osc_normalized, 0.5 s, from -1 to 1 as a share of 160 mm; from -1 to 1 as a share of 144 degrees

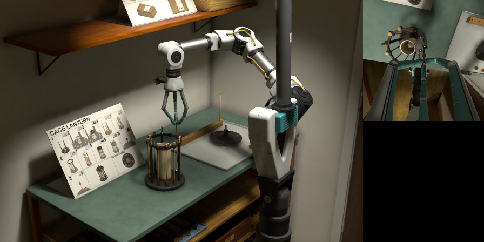R 480 20 266, -3 -3 -100, -37 -93 4, 6, tips 0 -7 199, 9 6 199, -9 6 199. Base. Camera -777 1592 1108, 57 -73 -38, -79 -61 0

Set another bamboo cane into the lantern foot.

[0.000, 0.000, -0.218, 0.000, 0.000, 0.000, 0.96, 0.000, 0.000, 0.000, 0.000, 0.000, 0.000, 0.000, 0.000, 0.000, 0.000, 0.000, 0.000]
